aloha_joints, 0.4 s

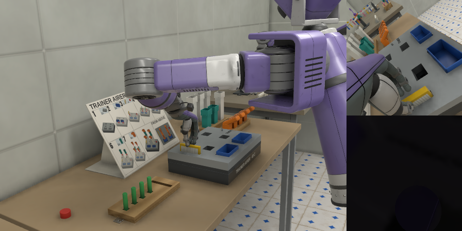R joints 91 43 -32 62 92 -115 -86, 528 -309 243, 0 0 -100, -26 97 0, 62, tips 15 8 125, 24 85 126, 6 85 126, -10 40 66. L joints 116 52 -109 105 100 -36 -26, 485 111 126, 0 -1 -100, -34 94 -1, 18, tips 15 -30 124, 24 -64 126, 6 -63 125, -10 -40 66. Torso joints 410. Base. Camera -437 885 563, 77 -58 -27, -62 -79 -4
[2.033, 0.903, -1.903, 1.839, 1.745, -0.621, -0.447, 0.19, 0.015, -0.030, 0.124, 0.024, -0.064, 0.126, 0.006, -0.063, 0.125, -0.010, -0.040, 0.066, 1.590, 0.743, -0.554, 1.089, 1.611, -2.012, -1.508, 0.65, 0.015, 0.008, 0.125, 0.024, 0.085, 0.126, 0.006, 0.085, 0.126, -0.010, 0.040, 0.066, 0.410, 0.000, 0.000, 0.000]

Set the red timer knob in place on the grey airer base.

[2.055, 0.907, -1.904, 1.848, 1.756, -0.634, -0.441, 0.19, 0.015, -0.031, 0.124, 0.024, -0.064, 0.126, 0.006, -0.063, 0.125, -0.010, -0.040, 0.065, 1.591, 0.743, -0.554, 1.090, 1.612, -2.013, -1.506, 0.65, 0.015, 0.008, 0.125, 0.024, 0.085, 0.126, 0.006, 0.085, 0.126, -0.010, 0.040, 0.065, 0.409, 0.000, 0.000, 0.000]
